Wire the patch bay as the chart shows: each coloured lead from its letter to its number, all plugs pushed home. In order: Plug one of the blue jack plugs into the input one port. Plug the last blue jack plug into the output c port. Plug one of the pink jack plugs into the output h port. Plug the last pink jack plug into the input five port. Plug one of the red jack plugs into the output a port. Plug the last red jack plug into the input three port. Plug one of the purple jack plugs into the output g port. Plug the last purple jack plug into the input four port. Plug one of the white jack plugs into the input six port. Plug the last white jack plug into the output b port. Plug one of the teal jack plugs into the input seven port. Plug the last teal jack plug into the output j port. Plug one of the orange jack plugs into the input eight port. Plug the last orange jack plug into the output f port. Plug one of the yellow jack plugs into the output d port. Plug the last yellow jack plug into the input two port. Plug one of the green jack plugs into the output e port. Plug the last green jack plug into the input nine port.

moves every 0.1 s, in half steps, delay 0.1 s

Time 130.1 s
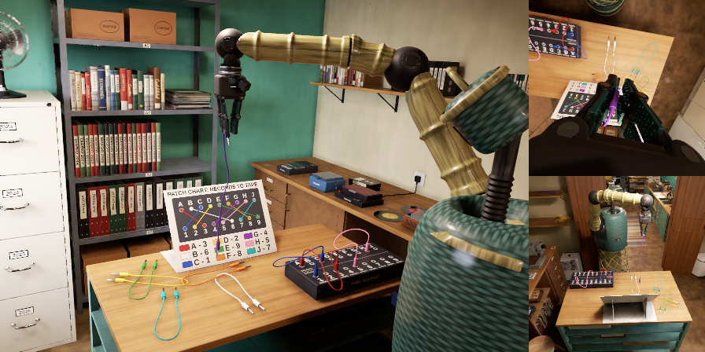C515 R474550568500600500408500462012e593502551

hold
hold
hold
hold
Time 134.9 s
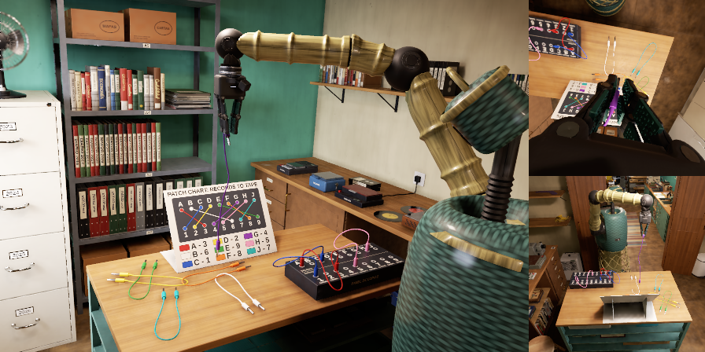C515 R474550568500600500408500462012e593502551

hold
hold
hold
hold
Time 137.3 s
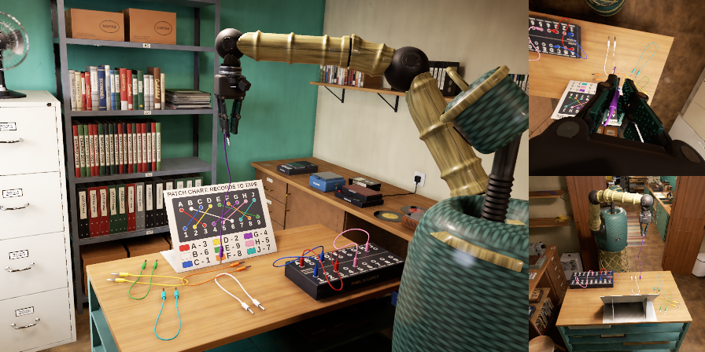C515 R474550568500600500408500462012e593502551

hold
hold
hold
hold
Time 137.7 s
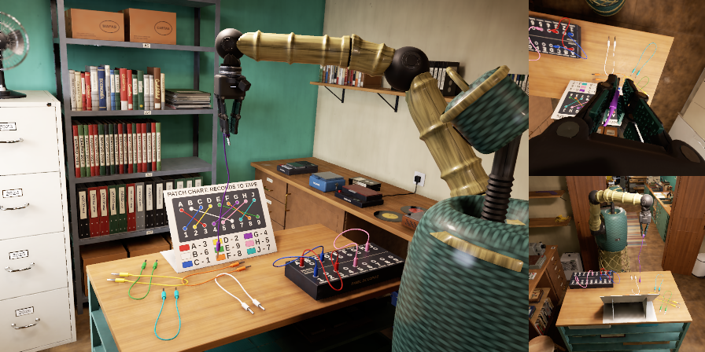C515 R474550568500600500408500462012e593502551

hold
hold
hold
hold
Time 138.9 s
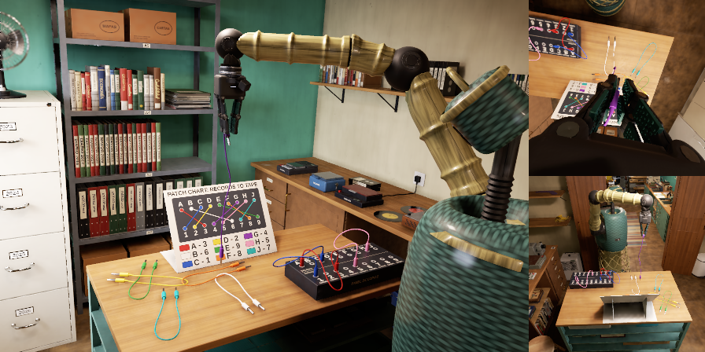C515 R474550568500600500408500462012e593502551

hold
hold
hold
hold
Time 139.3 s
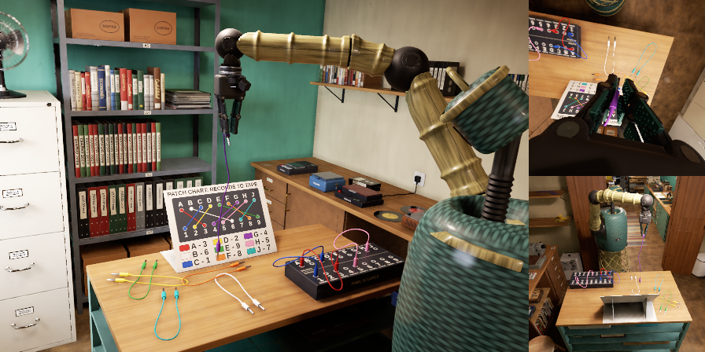C515 R474550568500600500408500462012e593502551

hold
hold
hold
hold
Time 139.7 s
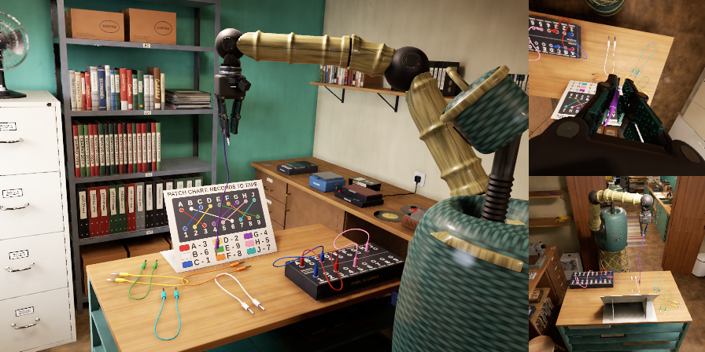C515 R474550568500600500408500462012e593502551

hold
hold
hold
hold
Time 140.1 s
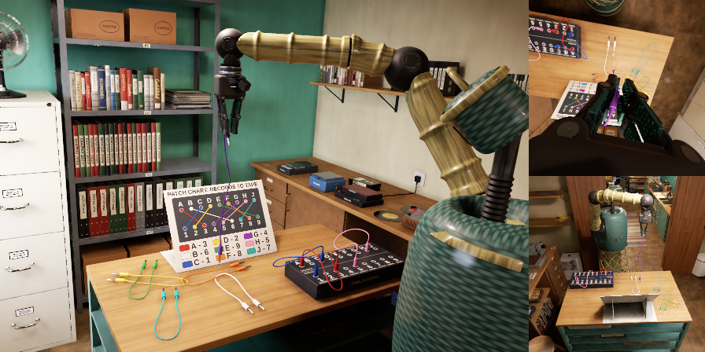C515 R474550568500600500408500462012e593502551

hold
hold
R500494502e501502506
R503486505500502500500e503502507
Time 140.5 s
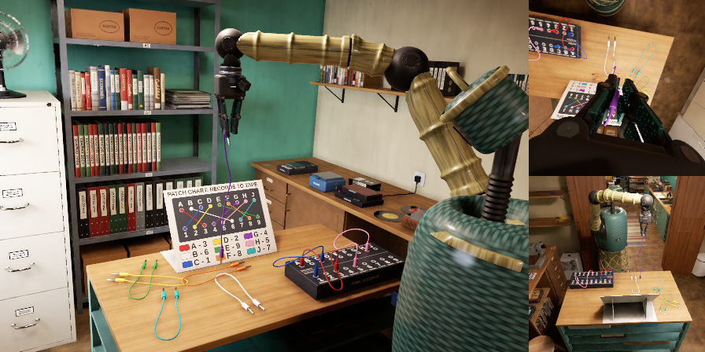C515 R474550568500600500408500462012e593502551

R506474511500504500500
R509462518500506500500
R516452529500510500500
R524448542500514500500
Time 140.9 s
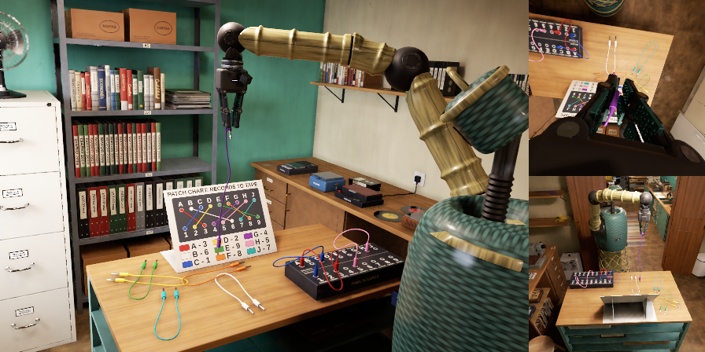C515 R476543571500600500406500466012e594502551

R533450562502518500500
R539458577502520500500e517504521
R545470588500522500500
R546484594500522500500
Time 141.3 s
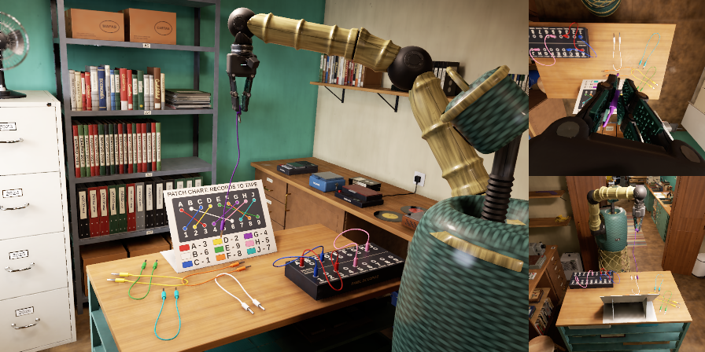C515 R483533586499600500402499479012e598502556

R546494594502524500500
R546500592502524498500
R548506595502522498500e521514536
R546512594502522498500e520516538
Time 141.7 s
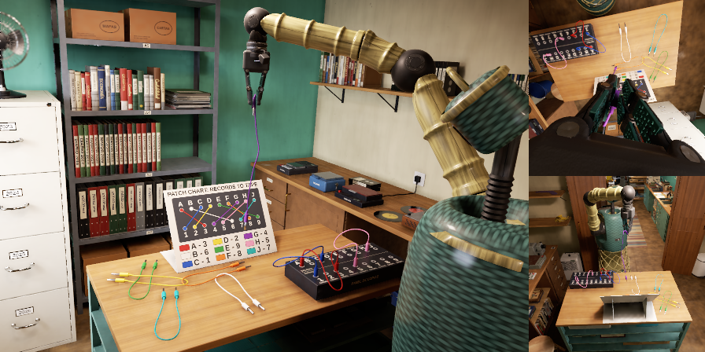C515 R494532607500600500400500497012e602504563

R546516596502524500500e517516535
R544518594504524501500e513516530
R542520592504524499500e509520532
R543526590504524499500e509520532
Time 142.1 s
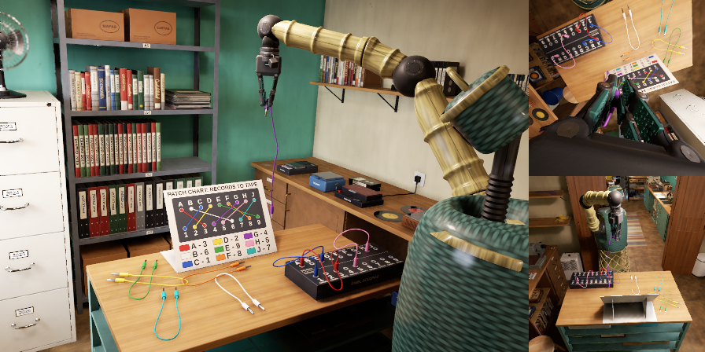C515 R504536629500600502401499515012e605509570

R543538590504522499500e511520532
R541544587504522499500e511522532
R536556579504522499500e515520533
R530570565504522499500e520518529
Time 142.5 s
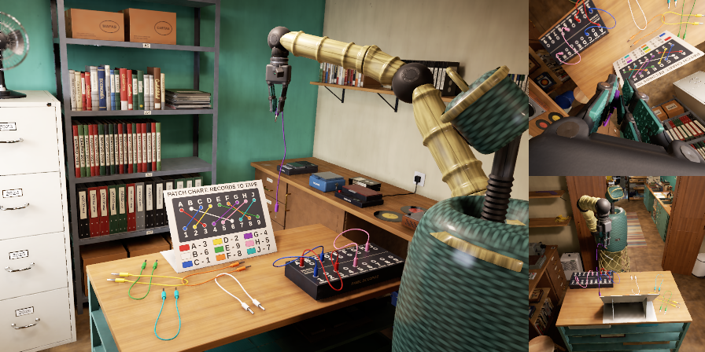C515 R513545649501600504405500533012e608514578

R527586547504518499500
R524594530504514499500
R518600513504512499500
R516602502502510498500e530504515
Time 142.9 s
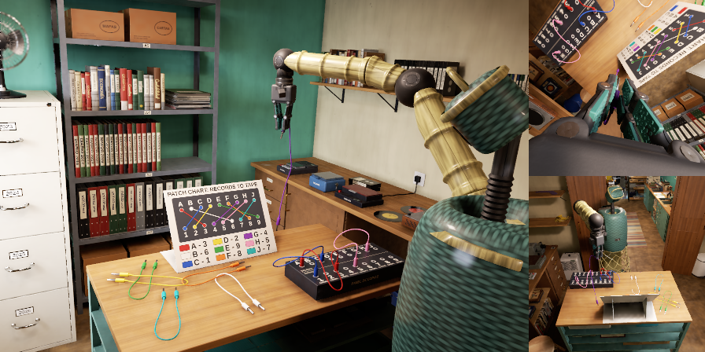C515 R519565659503600506410500545012e613515582

R519602493502506498500e536502516
R528600488504504499500e539496510
R546592481504502499500
R559580473504500499500
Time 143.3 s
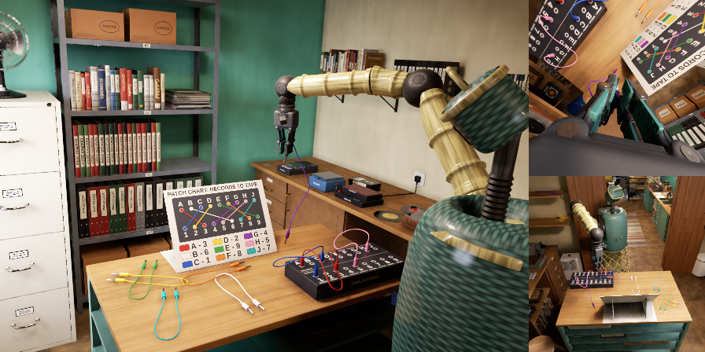C515 R524588658505600509413500549012e622515585

R572568467505500497500
R581560462505500495500e567478488
R585554461507500495500e569478485
R587550463509500495500e563474475
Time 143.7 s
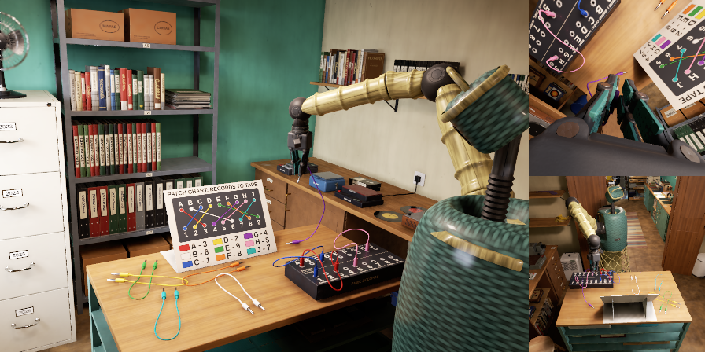C515 R540603650507599513412499548012e637509582

R587546461511502494500e551470470
R585546459512502490500e540468464
R587548461514500488500e529466458
R587550463518500489500e518466452
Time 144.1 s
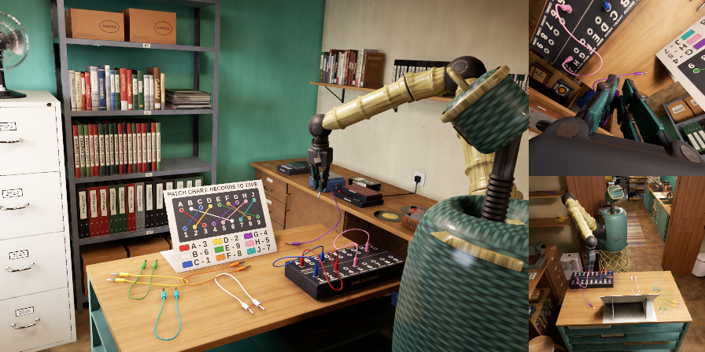C515 R560614642511597522413499549012e647502574

R585550463520502489500e498464447
R583554462520502487500e474464445
R574558467523500485500e446466445
R567562470525500484500e420472445
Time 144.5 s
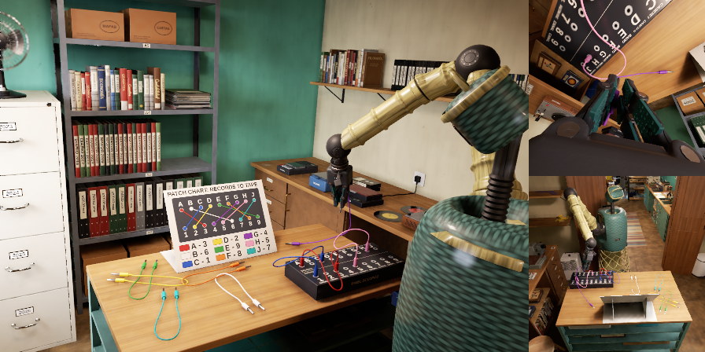C515 R579627635519591537413499549012e643495562

R557560474525502486500e400484452
R546556481520502487500
R532548487518500489500
R522538491514500490500
